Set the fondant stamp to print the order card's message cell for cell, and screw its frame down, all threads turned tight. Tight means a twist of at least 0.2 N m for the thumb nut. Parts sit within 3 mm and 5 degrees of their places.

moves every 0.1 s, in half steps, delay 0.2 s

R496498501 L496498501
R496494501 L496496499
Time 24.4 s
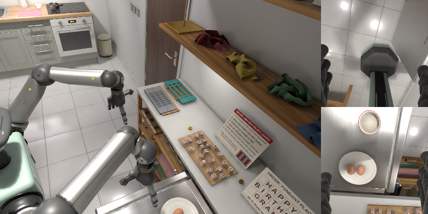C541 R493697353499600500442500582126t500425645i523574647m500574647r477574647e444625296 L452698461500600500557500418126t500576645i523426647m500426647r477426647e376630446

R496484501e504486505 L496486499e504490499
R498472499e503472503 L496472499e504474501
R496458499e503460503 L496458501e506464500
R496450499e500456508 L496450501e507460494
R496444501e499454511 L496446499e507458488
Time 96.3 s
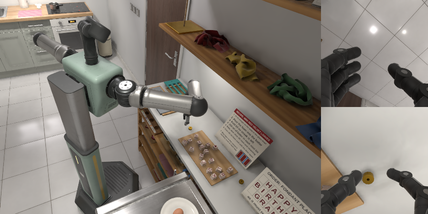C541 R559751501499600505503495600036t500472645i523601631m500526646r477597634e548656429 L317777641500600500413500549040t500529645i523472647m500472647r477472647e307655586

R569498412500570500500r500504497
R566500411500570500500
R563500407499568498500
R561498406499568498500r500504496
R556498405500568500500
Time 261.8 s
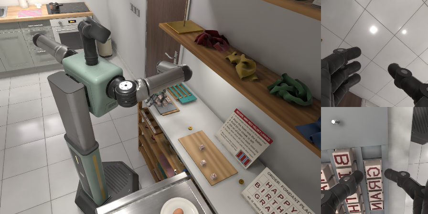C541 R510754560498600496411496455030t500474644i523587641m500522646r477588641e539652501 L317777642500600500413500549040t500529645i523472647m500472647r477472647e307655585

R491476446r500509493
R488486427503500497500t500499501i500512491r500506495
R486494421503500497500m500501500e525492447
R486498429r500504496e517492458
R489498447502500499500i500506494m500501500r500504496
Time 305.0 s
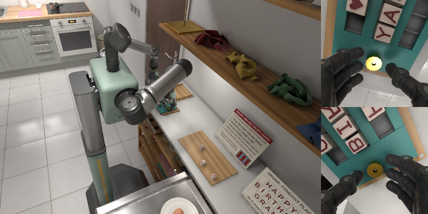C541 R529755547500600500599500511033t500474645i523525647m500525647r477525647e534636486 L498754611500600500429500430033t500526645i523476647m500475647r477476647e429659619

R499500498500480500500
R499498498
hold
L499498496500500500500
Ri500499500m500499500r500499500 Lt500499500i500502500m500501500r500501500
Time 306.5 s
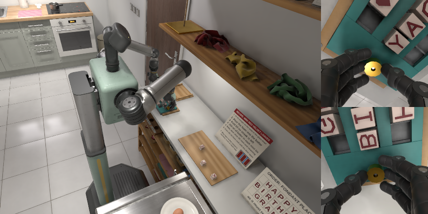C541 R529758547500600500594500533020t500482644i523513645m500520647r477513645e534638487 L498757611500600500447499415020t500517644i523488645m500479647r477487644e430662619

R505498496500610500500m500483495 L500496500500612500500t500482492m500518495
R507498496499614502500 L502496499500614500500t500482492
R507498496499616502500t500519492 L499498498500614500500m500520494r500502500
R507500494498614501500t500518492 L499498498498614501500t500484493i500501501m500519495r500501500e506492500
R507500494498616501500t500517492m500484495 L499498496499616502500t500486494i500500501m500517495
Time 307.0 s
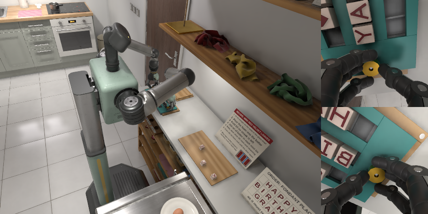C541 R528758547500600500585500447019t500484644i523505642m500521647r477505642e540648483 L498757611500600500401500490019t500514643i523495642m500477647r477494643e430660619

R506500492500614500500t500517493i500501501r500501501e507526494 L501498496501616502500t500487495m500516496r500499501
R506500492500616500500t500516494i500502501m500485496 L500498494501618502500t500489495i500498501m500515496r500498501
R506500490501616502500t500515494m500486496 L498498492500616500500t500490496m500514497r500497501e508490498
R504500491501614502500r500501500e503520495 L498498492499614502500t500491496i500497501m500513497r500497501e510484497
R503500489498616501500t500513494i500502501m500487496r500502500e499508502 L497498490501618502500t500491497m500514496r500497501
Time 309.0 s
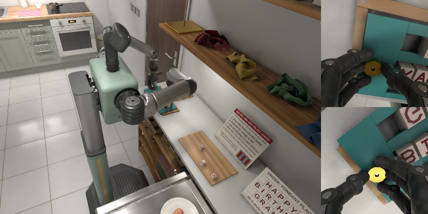C541 R528758547500600500513500599020t500483645i523510645m500522647r477510645e544660479 L498757611500600500546500411020t500517645i523491645m500480647r477490644e433652619

R501498496500504500500t500501500i500499500m500501500r500499500 L500496500500504500500t500501500i500499500m500500501r500499500
R501492498500446500500t500501500i500499499m500501500r500499500 L500492500500444500500m500499500
R501484498499406498500t500500499i500500499m500502500r500501500 L500484500500406500500i500498500r500498500
R499480498501388498500t500500499i500502500e488454510 L499480498502390499500t500500499i500498500m500499499r500498500e496500501
R496480499502382499500t500499499i500503500m500503500r500503500e486452510 L499480498502382499500t500501499i500497500m500498499r500497500e498498501
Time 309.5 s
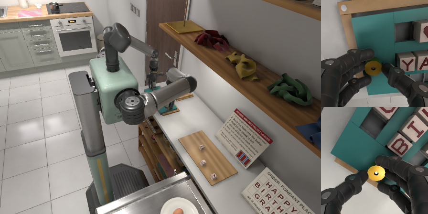C541 R529757547500600499527501596023t500482645i523510645m500523647r477510645e543656480 L498757611500600500534500406024t500520646i523491645m500478648r477489644e433652619

R498486499502382499500t500494501i500508501m500505500r500507501e484456511 L499484498500382500500t500505500i500491501m500495500r500492501e500502500
R498492499502384499500t500492500i500511501m500506499r500511501e481462514 L499494496500384500500t500507500i500488501m500495500r500490501e502508499
R499496498501384498500i500510501m500503499r500510501e479466514 L499498498502384499500m500497500r500490502
R499498498499382498500i500507501m500500499r500507501 L499498498502382499500i500493501m500500499
R499498498500386500500t500498500m500498500r500504501e484480511 L499498498500386500500m500502500
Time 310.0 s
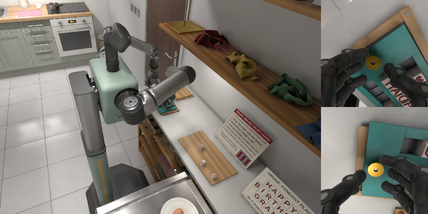C541 R529754547500600500427500568033t500477645i523519646m500528647r477519646e540644482 L498753611500600500599500486032t500524645i523481645m500474647r477481645e431653619

R498498499502390499500m500497500e493494506 L497498497500390500500m500502500
R499500496502390499500i500501500m500497500e495498505 L499498496500390500500r500499500
R499500496501390498500r500501500e495502505 L499498496500390500500
R499498498501388498500i500501500e499506502 L498498499501388502500r500499500
R498498499501388498500e501508502 L498498499501388502500
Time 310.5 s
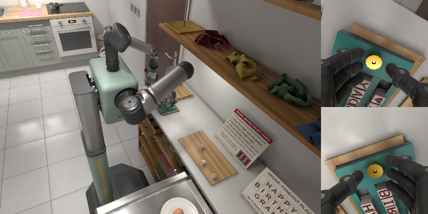C541 R529754547500600500405500469033t500474645i523524646m500525646r477524647e537639484 L498753611500600500561500579033t500526645i523476646m500475647r477476646e430655619

R498498499502390499500e499502502 L499496498502390499500
R499498496502390499500e497498503 L498498499502390499500
R499498496501390498500e499504502 L497498497500388500500
R498498499501388498500e501508502 L497498497500388500500
R498498499499390498500e497504505 L499496496502390499500
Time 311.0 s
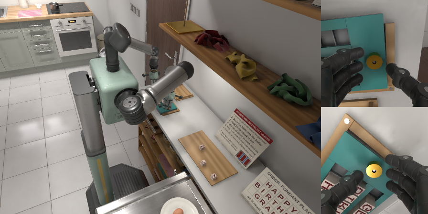C541 R529754547500600500479500402033t500474645i523524646m500525646r477524647e536639484 L498754611500600500462500592033t500526645i523476646m500475647r477476646e430657619

R499498496499388498500e495500505 L499498496502388499500
R499498496502388499500e501506502 L499498496500388500500
R499498496502390499500e500502500 L499498496500390500500
R499498496501392498500e497500503 L499498496500392500500
R497498497501388498500e497500503 L499498496500390500500
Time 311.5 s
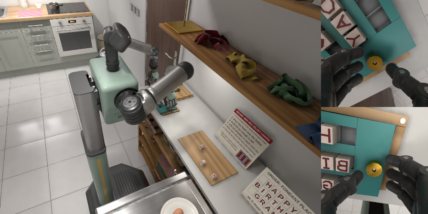C541 R529754547500600500574500432033t500474645i523524646m500525646r477524647e537639484 L498753611500600500401500514033t500526645i523476646m500475647r477476646e429658619

R497498497502388499500 L499498498502388499500
R499506496500386500500 L499506498502386499500
R499514496501390498500 L499512496500390500500
R498512499501428498500 L499510496500428500500
R497502497500472500500 L499502496500472500500
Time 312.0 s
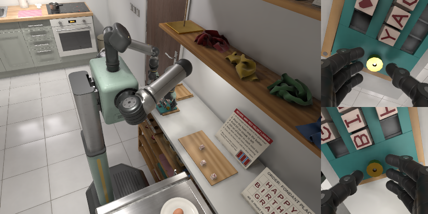C541 R529756547500600500595500530033t500474645i523524646m500525646r477524647e534636486 L498755611500600500438500421033t500526645i523476646m500475647r477476646e429661619

hold
R501498496
hold
L499498498
R499502498t500502500i500497500m500497500r500496499 L499502498t500497500i500502500m500504500r500503500e506494500
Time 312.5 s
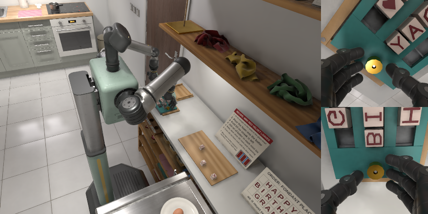C541 R529757547500600500586500550033t500474645i523524646m500525646r477524647e532634487 L498756611500600500457500410033t500526645i523476646m500475647r477476646e429662619

R499508498t500506500i500494500m500494500r500494499 L497506497t500494500i500504500m500505500r500506500
R499508498500502500500t500509500i500491500m500491500r500495500 L499506496502502499500t500495500m500506500r500505500
R499504498500504500500t500504500i500496500m500495500r500496500 L498504499502504499500t500495500i500504500m500506500r500505500
R499502496500506500500i500495500m500501500r500496500 L498502499500506500500t500495500i500504500m500502500r500505500
R497500497502506499500t500499500r500495500 L497500497500506500500t500501500i500504500m500500499r500505500
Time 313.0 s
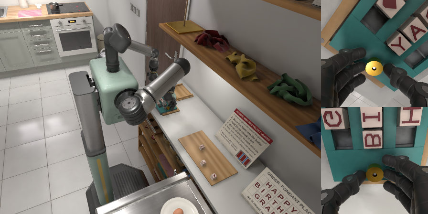C541 R529758547500600500587500549023t500479645i523518646m500520647r477520646e532636488 L498757611500600500456500410024t500522645i523480646m500480647r477480646e429661619

R499500496500514500500t500508497i500497499m500495498r500497499 L499500496500514500500t500501500i500504500
R499500498500530500500t500517493i500494497m500489497r500494497 L499500498500528500500t500492497i500502499m500507498r500502499
R499500498500554500500t500524489i500490496m500485496r500491496e523532492 L499500498500554500500t500482493i500506498m500512497r500506497
R501498498500584500500t500522490m500486496 L499498498500586500500t500475489i500509496m500515496r500510496
R504500499501608502500m500484495 L499498498500606500500t500478490
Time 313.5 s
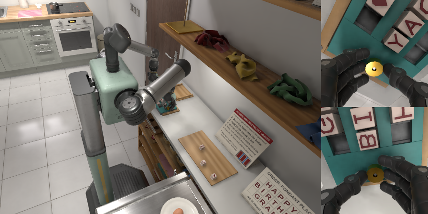C541 R529758547500600500595500533020t500482644i523513645m500520646r477513645e533637487 L498758611500600500441500419022t500520645i523485646m500481646r477486646e429662619

R506500498499616502500t500520491i500497499m500482494r500497499 L499498498500612500500i500506498m500518495r500506498
R507500496499618502500m500482495r500498500 L499498498498616501500t500481491m500520494
R507500496498618501500 L501498498499616502500t500483492m500518495r500501500e513490501
R507500494498618501500 L501498498501616502500t500484493m500517495
R507500494501618502500t500519492m500483495 L501498498501616502500t500485494i500499501r500499501
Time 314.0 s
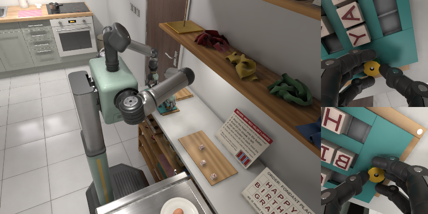C541 R528758548500600500579500439019t500484644i523505642m500520646r477506642e539647483 L497757611501600500400501506019t500516644i523494642m500479647r477495642e429661619

R506500492501616502500t500518492m500485495r500501500 L501498496501614502500t500487495i500498501m500516496r500498501
R506500490498618501500t500517493i500501501m500486496r500502501e509532493 L500498494501616502500m500515496e513490501
R506500490498618501500t500516493i500502501e505532496 L500498494501616502500t500488495i500497501m500514496r500498501
R506500490500616500500t500515493r500502501e505522496 L498498494501616502500t500489496r500498501
R505500488500616500500t500515494e501506498 L498498494498616501500t500490496i500497501m500513497r500497501
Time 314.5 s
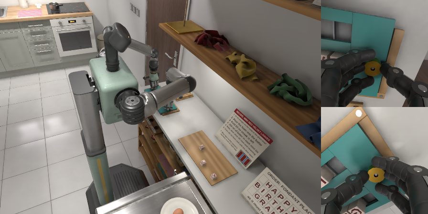C541 R528758548500600500481500402019t500483644i523505643m500520647r477507643e543657481 L498757612500600500459500591019t500517645i523492643m500480647r477494643e430658619

R503500489500616500500t500514494r500502500e501498502 L498500492498614501500
R501500489498616501500e500502500 L498498492500616500500e507498502
R501500489499618502500e499502502 L496498493502616501500t500490496e512496497
R501500489499618502500t500515494m500485496r500499500e501502502 L496500495502616501500t500488495m500513496e508490500
R499500490500616500500e501500502 L496500495500616500500
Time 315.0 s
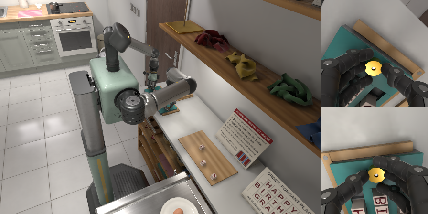C541 R529758548500600500405500470019t500483644i523507643m500521647r477509643e543659480 L499757612500600500561500579020t500518645i523490644m500481647r477491644e431656619

R500500492500618500500e497502503 L496500495500618500500t500487495r500501500
R498502492498618501500e497508503 L496500495500616500500i500501500e506496498
R498502494498618501500t500512495m500485495e497508505 L496500495500618500500
R499500496498618501500t500511496i500501501m500485496r500501501e498502507 L497498497500618500500
R499500498498616501500t500510496m500485496e495502505 L497498497498614501500t500489496i500499500m500512496
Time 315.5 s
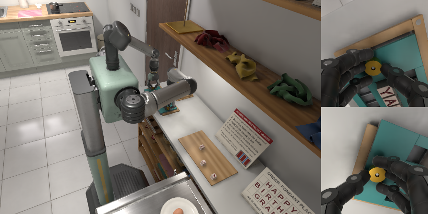C541 R529758547500600500429500571019t500485644i523507643m500522647r477508643e544659479 L498757611500600500599500484019t500518645i523490644m500481647r477491644e433652619

R499500498498616501500m500486496e495500505 L497500497498614501500r500499500
R499500498498618501500t500509496r500501500e496500507 L497500497499616498500t500490496
R501500498498616501500t500508497i500501501m500487497e495500504 L498498499499618498500t500489496e496504501
R501500498500586500500t500505498i500501500m500493498 L499498498500586500500t500494498m500507498r500501500
R503500497499524498500t500501500i500499500m500499500 L499498498500522500500t500499500m500501500r500501500
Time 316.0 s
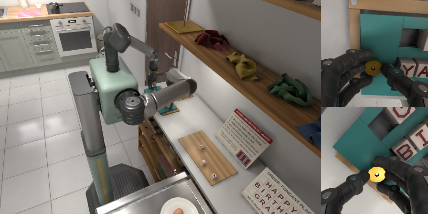C541 R528758547499600500530500595020t500484644i523508644m500521647r477509644e544659480 L498757611500600500532500405020t500518645i523489644m500480647r477491644e433651619

R503496497499462498500t500501499i500500499m500501500 L500494500500462500500t500501500m500499500r500499500
R504488499499416498500t500500499i500501500m500502500r500501500e493466510 L500486500500416500500i500499500
R501482498501392498500t500500499i500502500e490452509 L499480498500392500500t500500499i500498500m500499500r500498500
R499478498502380499500i500502500m500502499r500502500 L499478498502384499500t500500499m500499500r500498500
R498482499500382500500t500496500i500506501m500504500r500506501 L499484498502386499500t500504500i500494501m500496500r500494501e502504499
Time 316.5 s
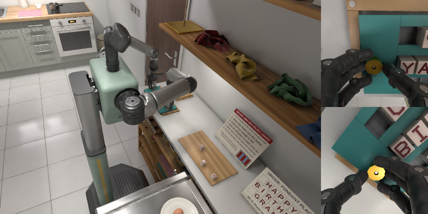C541 R529757547500600500513500599024t500481645i523508644m500523647r477510644e543657480 L498756611500600500548500412024t500520645i523489644m500478647r477491644e432653619

R498490499499382498500t500492501i500513502m500506500r500512502 L499490498502382499500t500506500i500490501m500495499r500488501e504502499
R498496499501386498500i500513502m500504500r500511502 L499498496500384500500t500506500i500490501m500497499r500488501e501504502
R499498498502386499500m500501500r500509502 L499498496500384500500i500493501r500491501
R499496498502384499500i500505501m500499500r500505501 L499498498500384500500i500496501m500501500r500495501
R497502497499386498500i500503501m500498500 L498500499502386499500
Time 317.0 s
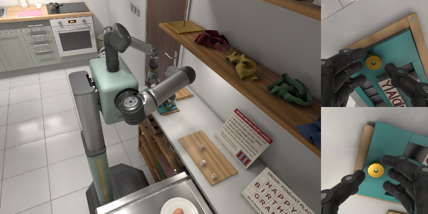C541 R529754547500600500418500558034t500476645i523520646m500528647r477521646e540645482 L498753611500600500600500501032t500525645i523479645m500475646r477479646e431654619

R498498499501388498500m500497500e488490508 L498498499502388499500
R499498498502388499500t500499500e496500501 L498498499500388500500e504502501
R499498498502390499500e500504500 L499496498500390500500
R499496498501390498500e501506502 L501496498500390500500
R499498496501388498500e501508502 L497500497501388502500
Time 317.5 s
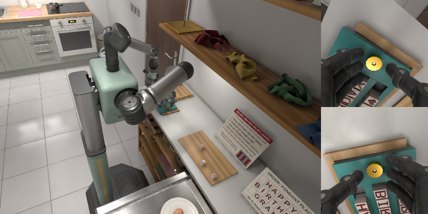C541 R529755547500600500410500457033t500474645i523524647m500525647r477524647e537639484 L498754611500600500548500588033t500526645i523476646m500476647r477476646e430656619

R499498498499392498500e495502505 L497498497501392502500
R498500499499390498500e495502505 L497498497502390499500
R497498497502388499500e501506502 L499498498502388499500
R497498497502388499500e502506499 L499498496500388500500
R499498496501388498500e497500503 L499496496500388500500
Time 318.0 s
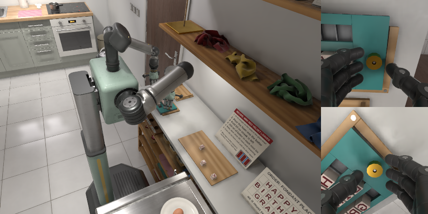C541 R529755547500600500491500400033t500474645i523524647m500525647r477524647e536639485 L498754611500600500449500586033t500526645i523476646m500476647r477476646e430657619

R499498496501390498500e495500505 L499496496502390499500
R499498496501388498500e501506502 L497498497502388499500
R499498496500392500500e499504502 L499498496500390500500
R499500496500390500500e493498506 L499498496500390500500e504496501
R499498498502388499500 L501498496502390499500
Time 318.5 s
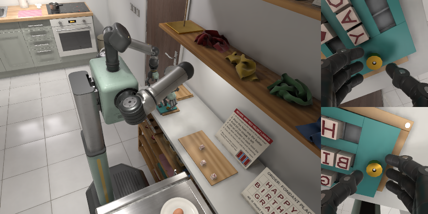C541 R529754547500600500581500442033t500474645i523524647m500525647r477524647e537639484 L498754611500600500400500499033t500526645i523476646m500476647r477476646e429659619

R498502499501388498500 L501502496502390499500
R497512497501386498500 L497512497500386500500e507510502
R497512497502414499500 L498512499500414500500e509504502
R499506496500460500500 L499506498500460500500
R501500496500492500500
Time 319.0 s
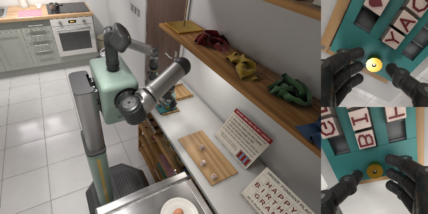C541 R529756547500600500591500540033t500474645i523524647m500525647r477524647e532635487 L498755611500600500449500414033t500526645i523476646m500476647r477476646e429660619

hold
Rt500501500i500499500m500499500r500499500
R498502499t500504500i500496500m500496500r500496500 L497500497t500496500i500503500m500504500r500503500
R498508499t500505500i500494500m500495500r500495500 L497506497t500493500i500506500m500505500r500504500
R497508497500502500500t500505500m500495500r500495500e506516500 L499506498t500495500i500504500m500505500r500504500
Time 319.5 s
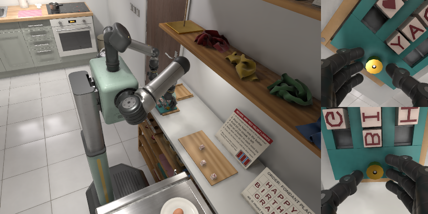C541 R529757547500600500588500548032t500474645i523524647m500524647r477524647e531634488 L498756611500600500457500410033t500526645i523476646m500476647r477476646e430660619

R499502496502504499500t500505500i500494500m500495500r500495500e512518497 L501502498500504500500t500495500i500504500m500505500r500504500
R499500496502506499500t500505500i500495500m500499500r500495500e511516495 L499500496500506500500t500498500i500504500m500499500r500504500
R499500496500508500500t500501500i500499500m500499500r500499500e510518497 L499498496502506499500t500500499m500499500r500504500
R499500496498516501500t500510496i500496498m500494498r500496498 L499498498502516499500t500499499i500499500m500501499r500499500
R499500498500530500500t500517492i500492496m500488496r500492497 L499498498500532500500t500490497i500503499m500507498r500503499
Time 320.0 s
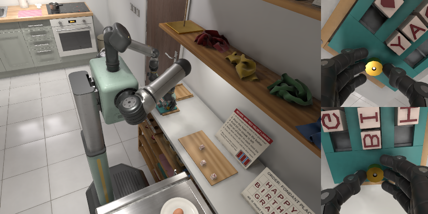C541 R529758547500600500589500545023t500480645i523516647m500521647r477516647e533637487 L498757611500600500454500411024t500521645i523483646m500479647r477482646e430660619

R499500498500556500500t500521490i500490496m500486495r500491496 L499500498498560501500t500481493i500507497m500512497r500507497
R501500498501586502500t500520491m500486495r500492497e523538487 L499498498500592500500t500476490i500511496m500514496r500511496
R503500497501604502500t500520491i500494498m500483495r500494498e532556481 L500498500500612500500
R507500496499610502500 L500498500500616500500i500506498m500518494r500506498
R507500494499612502500 L499498498498618501500m500521493e504490501
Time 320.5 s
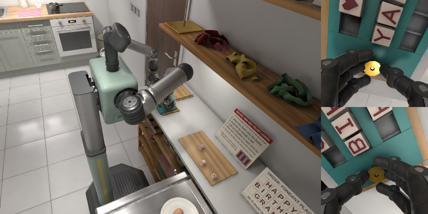C541 R528758547500600501600500496019t500484644i523507643m500521647r477507643e537642485 L498757611500600500414500448019t500515644i523491643m500478647r477490643e430660619

R507500494498612501500t500518492i500499500 L499498498498618501500t500484492i500502500r500502500
R507500494498610501500i500501501m500485496r500501501 L501498498500618500500t500485494i500500501m500519495r500500501
R506500492499610502500t500517493e509528493 L501498496500618500500t500486494i500499501m500517495e512490497
R506500492501610502500t500516493i500502501m500486496r500502501e510524493 L500498494501618502500t500487495i500498501m500516496r500498501
R506500490501610502500t500515494m500487497r500502501 L500498492501618502500t500489495i500498501
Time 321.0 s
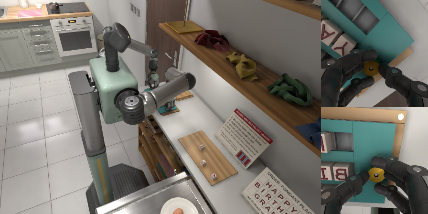C541 R528758548500600500548500412019t500484644i523504643m500521647r477505643e542653482 L498757612501600500415501553019t500515644i523494643m500478647r477494643e430658619

R504500491500610500500t500514495i500502501m500488497r500502501e503522497 L500498492501618502500t500490496i500497501m500515496r500498501
R504500491498608501500t500513495i500502501r500502501e499514502 L497498490501616502500t500490496m500513497r500497501
R504500491499610502500m500489497e502508501 L495498491498618501500t500490496i500497501
R504500491501612502500t500512495i500502500m500488496r500502500e502498499 L495498491498618501500m500513496
R501500489500608500500i500502500m500489497e499498502 L498498492500606500500m500512496e506496498
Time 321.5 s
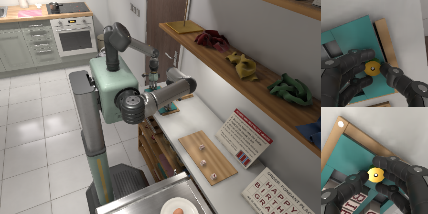C541 R529758548500600500450500413020t500483645i523507644m500520647r477507644e543658480 L498757612500600500509500600020t500517645i523491644m500480647r477491644e431655619

R501500489498610501500t500511496m500490497r500502500e499504502 L498498492501596502500e514494498
R502500491498600501500e495500505 L498498492501574502500e512494499
R500500492500586500500t500512495m500487496r500500501e497500505 L498498492500550500500e508498498
R500500492500568500500t500512495i500499500m500486496r500499500 L496498493500530500500t500494498m500506498e504498499
R498500492500546500500r500498500e501510502 L496498493500512500500t500501500m500501500
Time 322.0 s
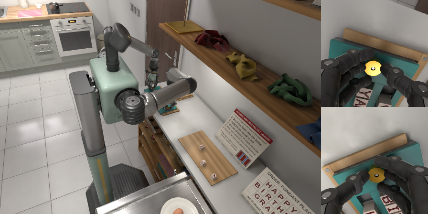C541 R529758547500600500400500493020t500484644i523509644m500521647r477510644e543658480 L499757612500600500581500559020t500518645i523490644m500480647r477490644e432654619

R498500494500528500500t500506498m500493498r500499499e498498507 L496494493500500500500m500499500r500499500
R498500494t500499500i500501500m500499500r500501500 L496492493500494500500i500499500
R498496494500500500500m500501500r500502500 L496484495500492500500t500500499i500498500m500498500r500498500
R499492496500494500500t500499500i500502500r500503500 L499478496500492500500t500500499i500497500m500498500r500497500
R499484496500492500500t500499500i500502500 L499472496500494500500t500504500i500493501m500495500r500493501
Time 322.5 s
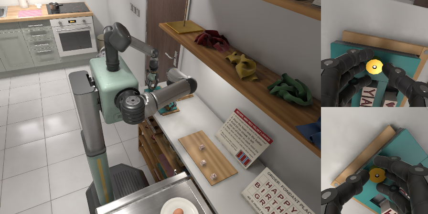C541 R529758547500600500403500523021t500483644i523508644m500522647r477509644e544658480 L498756611500600500584500554024t500521645i523490644m500479647r477489644e432652619

R499478498500492500500t500498500i500503500m500501499r500503500 L497472497t500508500i500488501m500493499r500488501
R499474498500494500500t500494500i500507501m500504500r500507501 L498478499t500507500i500488501m500495499r500489501
R498472499t500491500i500513502m500507500r500512502e497476503 Li500491501m500498499r500491501
R499478498i500513502m500505500r500512502e498476501 Li500495501r500495501
R499490496m500502500 Lm500501500
